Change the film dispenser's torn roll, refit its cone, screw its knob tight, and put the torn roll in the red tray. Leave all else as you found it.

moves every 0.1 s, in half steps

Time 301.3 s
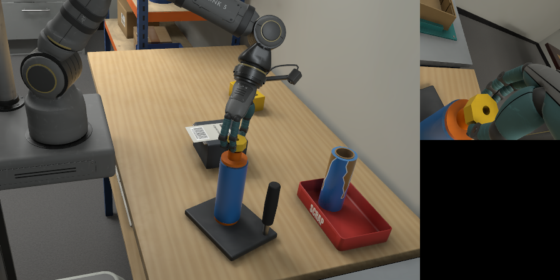C532 R522620445502600500438501421034t513516605i520563605m505563605e458550478

R501498502501622502500t502511498e579568472
R501498502501594502500t501505499i500497499m500497499
R501498502501566502500t499500500i501500500m500501500
R501496502501538502500t500499500i500501500
Rt500498500i500502500m500502500
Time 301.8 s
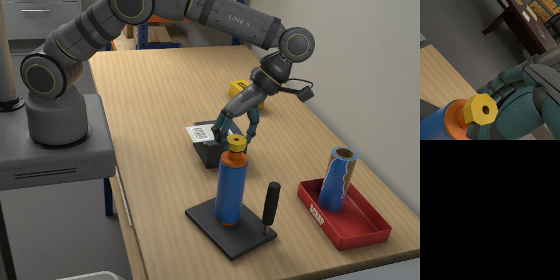C532 R522619446501600500406501465037t512515605i521564606m506565605e470561473

R500498500t500498500i499502500m500502500
Rt500496500i500504500m500504500
Rt500494500i500505500m500505500
Rt500496500i500504500m500503500
hold
R500500500500496500500
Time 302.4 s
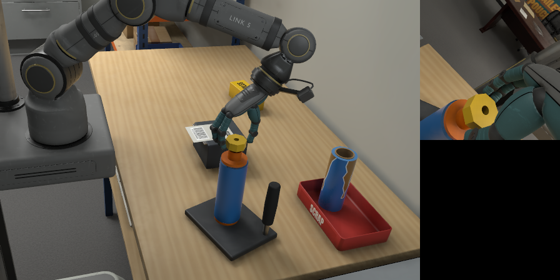C532 R522619446501600500406501467048t512509605i520569605m506569605e470561473

R500500500500490500500
R500502500500474500500
R500502500500448500500
R500500500500420500500
R500498500498392501500
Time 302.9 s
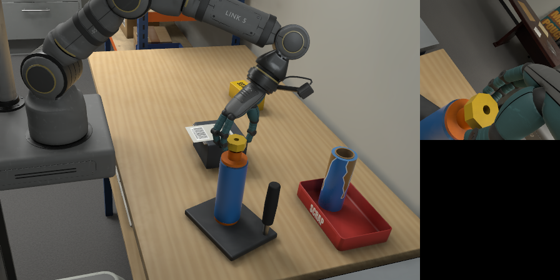C532 R522620445501600501416501445048t512509605i520570605m506569605e467557475

R500498500497370499500
R501498502498358501500
R500498500500352500500
R501498502500352500500
R500500500500352500500
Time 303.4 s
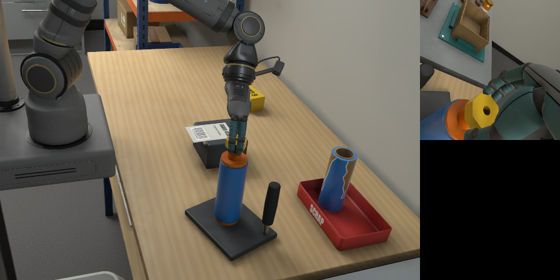C532 R522619445500600501497501400048t512509605i520570605m506569605e447545479

R499500503498356501500
R499500503500362500500
R501500502499382498500
R502498499499400498500
R503498497498414496500
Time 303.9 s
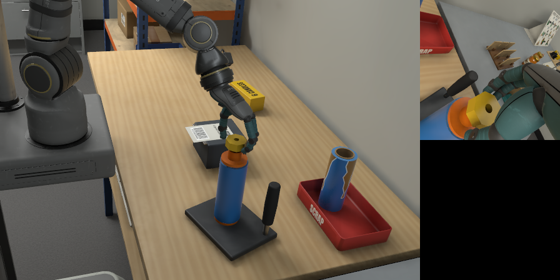C532 R522620446499600501577501437048t512509605i520570605m506569605e431541480

R503498497499420498500
R503498497499420498500
R503498497499420498500
R504498498499418498500
R504498500499406498500
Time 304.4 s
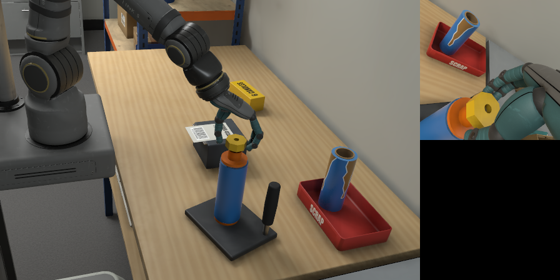C532 R522620445499600500599501487048t512509605i520570605m506569605e432541478

R505498502499386498500
R505498502501366497500
R504498500501354497500e581534430
R502498499501350497500
R500500500501350497500
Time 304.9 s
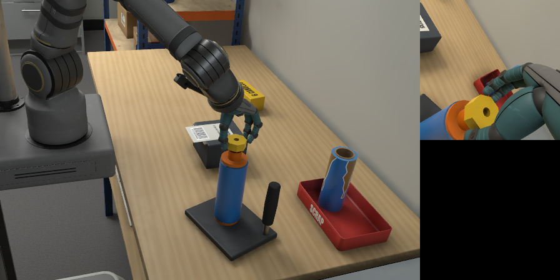C532 R522619446500600499572500569048t512509605i520570605m506569605e445546467

R497500499502352499500
R498500501500352500500
R499500498501360502500
R500500500500374500500
R500500500501402502500t500506500i500495500m500495500
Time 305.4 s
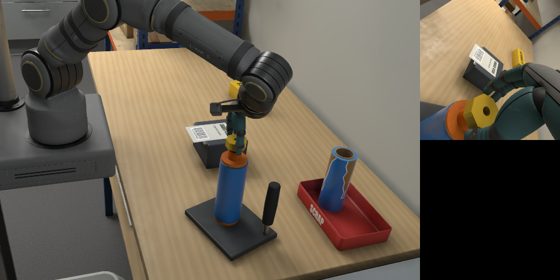C532 R522620445501600500480500598048t512509605i520570605m506569605e462560457

R500498500500432500500
Ri500495500m500495500
R501500502498492501500t500505500i500495500m500495500
R501500502500524500500t500501500i500498500m500498500
R501500502500556500500t501515497i499493499m500493498
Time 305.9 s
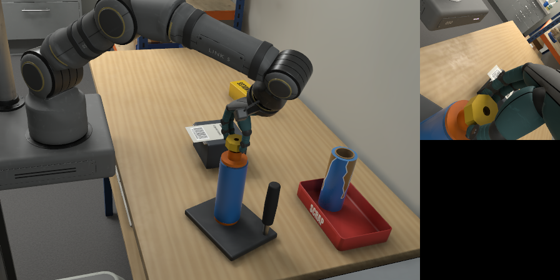C532 R522620446501600500455500589037t513514605i520564606m506563606e467564457

R500498500500590500500t503530490i498486496m499486495
R500498500500618500500t505541483i498480494m499481492
R500498500500636500500t505538484
R499498503502646499500i498480495m499480493
R499498503502648499500t505533488i498483496m499483495
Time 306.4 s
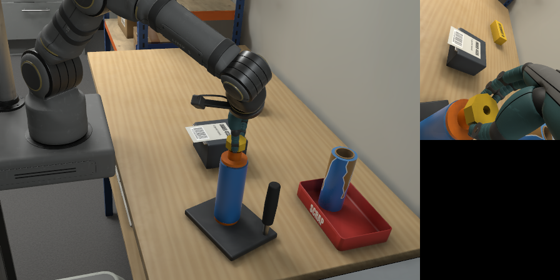C532 R522620445500600499531501595032t511517604i521561605m506562605e454552460

R499498503502650499500t504526492i498487497m499486496
R499498503502650499500t504519495i498491498m500490497
R498498501500650500500t505514497i498494499m500493498
R498498501500638500500t505511498i498496499m500495498
R498498501500616500500t505508499i499496499m500495499
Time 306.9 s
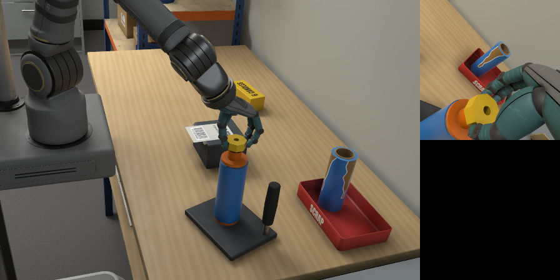C532 R522620445499600500598501521034t511516604i520563605m505563605e436542474

R499498503499598498500t503506499i499496499m500495499
R499498503499586498500t503511498i499492499m500492498
R502498504499580498500t503520495i499487497m500487496
R502498504499578498500t504531489i498481495m500481493
R502498504500578500500t504533488i498480495m500480493
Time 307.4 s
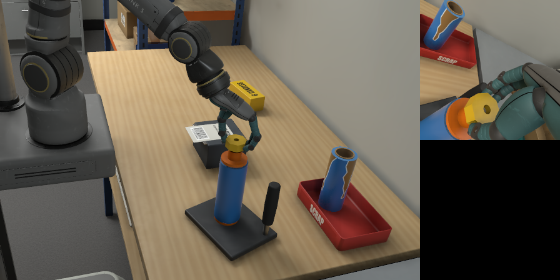C532 R522620445500600501591501459033t512518604i520563605m505564605e431540479

R502498504500582500500t505532488
R501498502498598501500t505530489i498482495m499481493
R503498501497618499500t506526492i497485497m499484496
R503496501496634500500t505519495i498488498m499488497
R503496501496644500500t504514497i498490499m500490498
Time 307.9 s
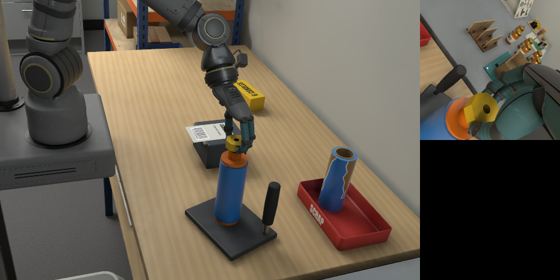C532 R522620445500600502542501409033t513518604i520563605m505563605e437541479

R503496501496648502500t503510498i499492499m500493498
R503498501498650501500t502508499i499494499m501494499
R503498501498650501500t502506499i499496499m500496499
R503498501498648501500
R501498502499636503500t502511498i499495499m500494498
